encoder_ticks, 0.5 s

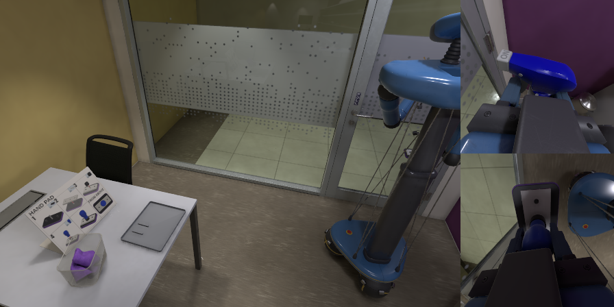R joints 6 -26 131 0 -91 84, 325 -242 205, 25 -2 -97, -97 -1 -25, 46. L joints -43 35 89 50 -79 -44, 432 -343 496, -14 -90 -41, -99 15 0, 50. Torso joints 801. Base. Camera -1487 929 1281, 82 10 -56, 12 -99 0
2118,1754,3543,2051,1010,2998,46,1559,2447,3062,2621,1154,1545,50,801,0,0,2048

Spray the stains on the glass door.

2115,1772,3566,2048,1004,3000,36,1675,2346,3264,2563,1120,1653,44,802,0,0,2048
